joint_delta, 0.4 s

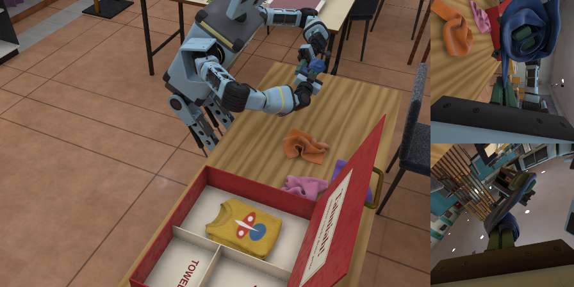R joints 130 47 -116 102 -137 -47 -111, 518 -60 1095, 2 98 22, -94 -5 34, 4. L joints 111 39 -81 111 -45 34 16, 445 -42 1052, -12 -95 -27, -40 -20 89, 3. Torso joints 383. Base. Camera 785 -1650 2056, -32 67 -67, 90 43 0

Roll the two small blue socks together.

R516496479501507498584496 L518497492506563478624497 B500500500
